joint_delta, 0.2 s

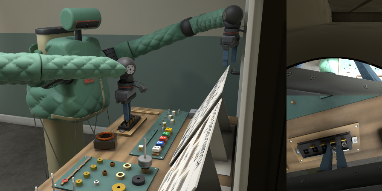R joints 123 62 -116 130 -77 83 -129, 577 -276 52, 0 0 -100, 23 -97 0, 11. L joints 115 29 -99 78 -70 98 -131, 881 124 247, 0 0 -100, 0 -100 0, 110. Torso joints 486. Camera 1259 -1222 491, -51 81 -29, 85 53 -1

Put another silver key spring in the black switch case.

R495500498501495498502497 L500500500501500500501500
